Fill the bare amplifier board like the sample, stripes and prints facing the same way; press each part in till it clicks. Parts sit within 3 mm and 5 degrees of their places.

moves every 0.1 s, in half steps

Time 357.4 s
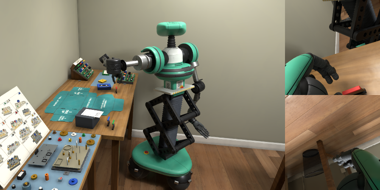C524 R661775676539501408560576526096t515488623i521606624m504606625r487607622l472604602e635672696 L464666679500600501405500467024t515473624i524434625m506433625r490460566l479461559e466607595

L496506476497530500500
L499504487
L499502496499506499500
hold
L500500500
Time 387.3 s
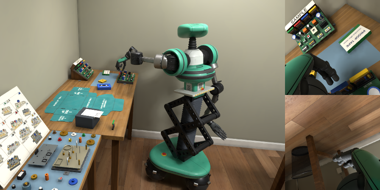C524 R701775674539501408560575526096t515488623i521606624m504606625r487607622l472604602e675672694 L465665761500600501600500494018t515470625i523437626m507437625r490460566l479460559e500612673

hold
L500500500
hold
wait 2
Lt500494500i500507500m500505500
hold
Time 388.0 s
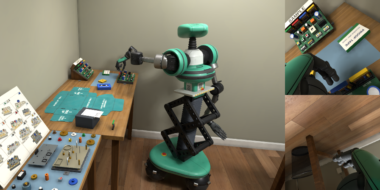C524 R701775674539501408560576526096t515488623i521606624m504606625r487607622l472604602e675672694 L465665761501600501600499494016t515469625i523438626m507438626r490460566l479460559e500612673

Lt500494500i500508499m500506500
Lt500495500i500508499m500506500
Lt500495500m500506500
Lt500495500m500506500
L501502499t500497499m500502499
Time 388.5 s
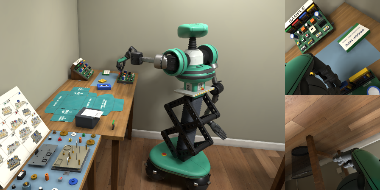C524 R701775674539501408560576526096t515488623i521606624m504606625r487607622l472604602e675672694 L465665761501600501600499494000t515461625i524449625m507447626r490460566l479460559e500612673

L501508499t500492497i499504499m499504498r500500499l500500499
L501516499t501489496i499506498m499505497r500500497l500500497
L500520500t501492497i499504498m500504498l501500497
L500524500t500497499i500502499m500501500r500500497
L500530500r500500497l500500498
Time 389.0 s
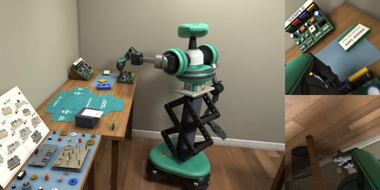C524 R701775674539501408560576526096t515488623i521606624m504606625r487607622l472604602e675672694 L465666761500600501600500494000t515458624i524451625m506450624r490460563l479460557e500613673

L500532500499502499500
L503532500r500499498l500499499
L503522500t501495499
L506504500r500499500
L506486500i500499500e497486500
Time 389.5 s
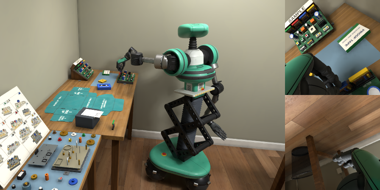C524 R701775674539501408560576526096t515488623i521606624m504606625r487607622l472604602e675672694 L465666761500600501600500494000t515459624i524451625m506450625r490459560l479459555e500613673

L504468501i499501500e499478501
L503458500
L503462500
L501478499
hold
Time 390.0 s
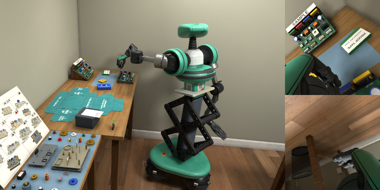C524 R701775674539501408560576526096t515488623i521606624m504606625r487607622l472604602e675672694 L466659761501600501600500493000t515458624i524450626m506449625r490459561l479459555e500609673

hold
hold
hold
B499501503
B498505510
B496510522
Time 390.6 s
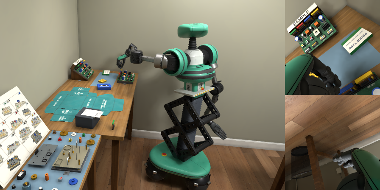C524 R701775674540501408560576527096t515488623i521606624m504606625r487607622l472604602e674672694 L465658759501600500600499494000t515458624i524450626m506449625r490459561l479459555e500609671

B493516535
B490520548
B488525558
B486528566
B484531573
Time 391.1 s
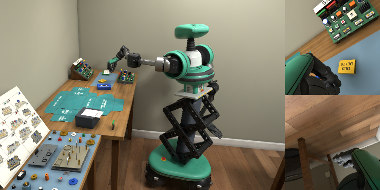C524 R693775678555501416554576536096t515488623i521606624m504606625r487607622l472604602e664672693 L446658722500600501599499511000t515458624i524450626m506449625r490459561l479459555e496609641

B482533579
B482535584
B482536585
B482536585
B482535582
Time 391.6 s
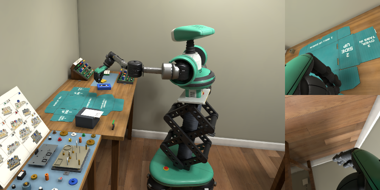C524 R680775681576501435542575550096t515488623i521606624m504606625r487607622l472604602e648672687 L431659653500600501592499539000t515458624i524450626m506449625r490459561l479459555e501609589

B483533578
B484531572
B486527564
B488523555
B491519544
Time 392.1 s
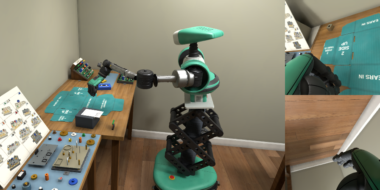C524 R669775680589501455529575559096t515488623i521606624m504606625r487607622l472604602e636672679 L434658593500600501580499560000t515458624i524450626m506449625r490459561l479459555e517609549

B494514532
B497508519
hold
hold
hold
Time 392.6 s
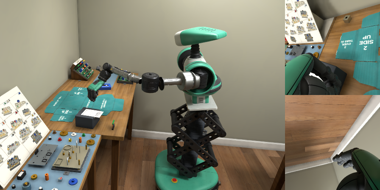C524 R666775680592501461525575561096t515488623i521606624m504606625r487607622l472604602e633672676 L437658578500600501576499565000t515458624i524450626m506449625r490459561l479459555e523609539

hold
hold
hold
hold
hold
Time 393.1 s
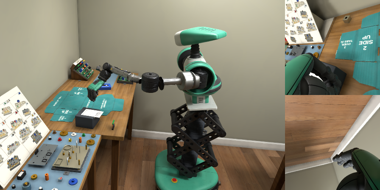C524 R666775680592501461525576561096t515488623i521606624m504606625r487607622l472604602e633672676 L437658578500600501576499565000t515458624i524450626m506449625r490459561l479459555e523609539

L521500479500512500500i500502499
L544500453500528500500t500502500i500496500m500496500r500500502l500501501
L572500422500542500500t500510500i502487501m500489500r500501503l501502503
L591502407500552500500t500514500i501486500m500485500r500502503l500502503
L600508397500558500500i500489500r500501503
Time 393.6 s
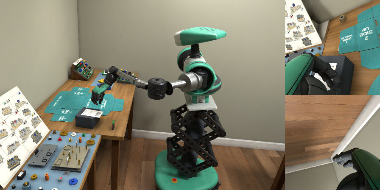C524 R666775680592501461525576561096t515488623i521606624m504606625r487607622l472604602e633672676 L449659566499600500590500544012t515466624i525439626m506439625r490460564l479461557e534610516

L600514400499560499500l500500502e630496367
L595520405499558499500e629490394
L585526415500552497500r500499501
L565532435500538497500
L541528456501526499500
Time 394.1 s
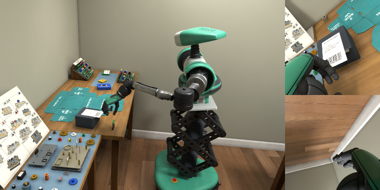C524 R666775680592501461525575561096t515488623i521606624m504606625r487607622l472604602e634672676 L470664544499600500600501500024t515472624i524434626m506433625r490460566l479461559e563609491

L521524479
L507514490500506500500
hold
hold
hold
hold
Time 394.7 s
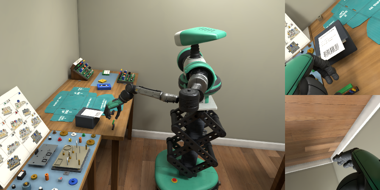C524 R666775680592501461525576561096t515488623i521606624m504606625r487607622l472604602e634672676 L473667541499600500600501494024t515472624i524434626m506433625r490460566l479461559e567609489

L503518503
L504536504500500497500
L504542504
L501532501
L500520500
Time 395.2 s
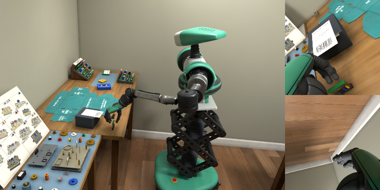C524 R666775680592501461525576561096t515488623i521606624m504606625r487607622l472604602e634672676 L473675541501600500600499494024t515472624i524434626m506433625r490460566l479461559e566611490

L500512500
hold
hold
hold
Lt500497500i500504500m500502500
Lt500495500i500506500m500505500
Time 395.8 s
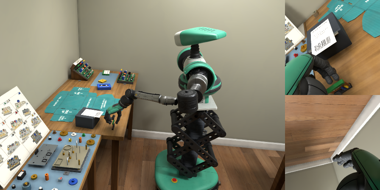C524 R666775680592501461525576561096t515488623i521606624m504606625r487607622l472604602e634672676 L473676541501600500600499494021t515471624i524436626m506435625r490460566l479461559e566611490

Li500506500
Lt500496500i500506500m500505500
Lt500496500i500506500m500505500
Lt500496500i499507499m500505500
Lt500496500i499507499m500505500
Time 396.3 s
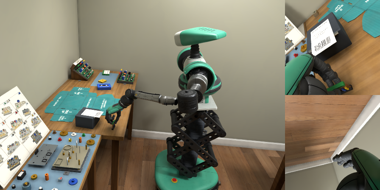C524 R666775680592501461525576561096t515488623i521606624m504606625r487607622l472604602e634672676 L473676541501600500600499494007t515465624i524445626m506442625r490460566l479461559e566611490

Lt500501500i500502500m500505500
Lt500498499m500501499
Lt501492498i499503499m500501499r500500499
Lt501487496i498505498m500502498r500500497l501499498
Lt501487496i498506497m500504498
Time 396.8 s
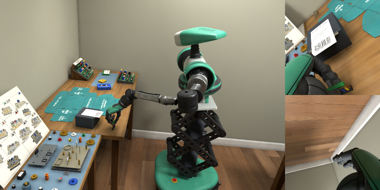C524 R666775680592501461525576561096t515488623i521606624m504606625r487607622l472604602e634672676 L473676541501600500600499494004t515464624i524446626m506444625r490460564l479461558e566611490

Lm500505497r500500497l501500497
L500492500i499507498m500506498r500500497l500500498
L500482500i499507498r500500497l500500498
L500468500r500500497l500500498
L500458500
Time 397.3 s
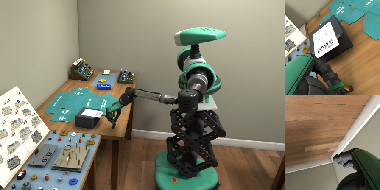C524 R666775680592501461525576561096t515488623i521606624m504606625r487607622l472604602e634672676 L473672541501600500600499494004t515464624i524447626m507444625r490460560l479461555e566611490

L500454500i498507497r500499497l500499498
L500454500
L500446500
L500434500t502488496r499499498l500499498
L500430500
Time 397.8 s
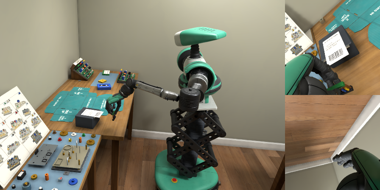C524 R666775680592501461525576561096t515488623i521606624m504606625r487607622l472604602e634672676 L473658541501600500600499494003t515464624i524447626m507444625r490458557l478459552e567608489

L501440501
L501454501r500498499l500499499
L499468501
L500482500
hold
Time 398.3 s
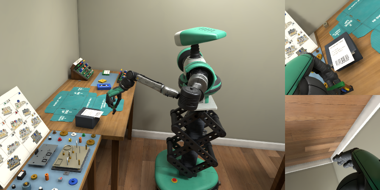C524 R666775680592501461525576561096t515488623i521606624m504606625r487607622l472604602e634672676 L473649541501600500600499494003t515464624i524447626m507444625r490457555l478458551e567607489

hold
hold
B501500497
B503498490
B507496478
B511493465
